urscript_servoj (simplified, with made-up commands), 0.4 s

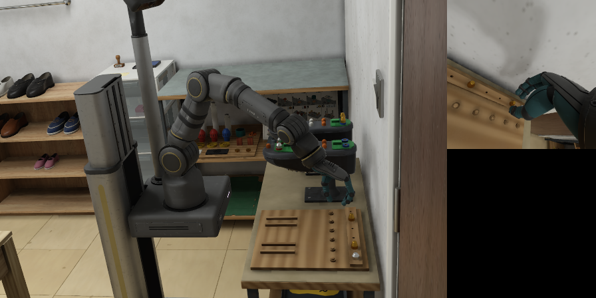R joints 12 22 -22 91 27 35 -29, 534 -230 130, -1 0 -100, 95 -31 -1, 25, tips 13 21 104, 20 58 105, 6 58 105. Torso joints 406. Base. Camera 515 -1448 790, -20 90 -38, 98 17 -11
servoj([0.2136, 0.3816, -0.3755, 1.5827, 0.4629, 0.6126, -0.5102])
rq_move(176)
set_thumb([0.013, 0.021, 0.104])
set_index([0.020, 0.058, 0.105])
set_middle([0.006, 0.058, 0.105])
set_torso([0.406])
set_base([0.000, 0.000, 0.0000])

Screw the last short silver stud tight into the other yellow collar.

servoj([0.3808, 0.7046, -0.3595, 1.2400, 0.5562, 0.6433, -0.5145])
rq_move(175)
set_thumb([0.012, 0.021, 0.104])
set_middle([0.006, 0.059, 0.105])
set_base([0.000, 0.000, -0.0003])
